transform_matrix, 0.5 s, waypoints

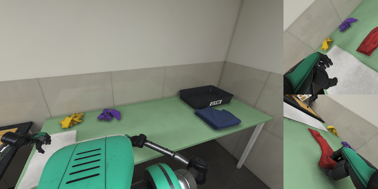R 538 -133 23, 26 19 -95, 78 53 32, 19, tips 15 29 124, 21 63 126, 4 64 125, -12 63 122, -28 64 109. L 578 298 150, 9 -2 -100, -96 25 -9, 44, tips 15 -17 124, 21 -76 125, 4 -76 125, -13 -76 122, -28 -79 109. Base. Camera -134 -38 774, 84 -31 -45, -34 -94 1
right matrix: -0.563 0.784 0.259 0.538 0.826 0.531 0.188 -0.133 0.009 0.320 -0.947 0.023; gripper: 0.019; thumb: 0.015 0.029 0.124; index: 0.021 0.063 0.126; middle: 0.004 0.064 0.125; ring: -0.012 0.063 0.122; little: -0.028 0.064 0.109
left matrix: -0.252 -0.964 0.088 0.578 -0.968 0.251 -0.016 0.298 -0.007 -0.090 -0.996 0.150; gripper: 0.044; thumb: 0.015 -0.017 0.124; index: 0.021 -0.076 0.125; middle: 0.004 -0.076 0.125; ring: -0.013 -0.076 0.122; little: -0.028 -0.079 0.109
base: 0.000 0.000 0.000

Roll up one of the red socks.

right matrix: -0.563 0.734 0.380 0.543 0.826 0.494 0.270 -0.130 0.011 0.466 -0.885 0.023; gripper: 0.000; thumb: 0.018 0.062 0.111; index: 0.020 0.043 0.119; middle: 0.004 0.053 0.122; ring: -0.012 0.056 0.121; little: -0.028 0.058 0.109
left matrix: -0.250 -0.964 0.087 0.578 -0.968 0.250 -0.016 0.298 -0.007 -0.088 -0.996 0.150; thumb: 0.015 -0.017 0.125
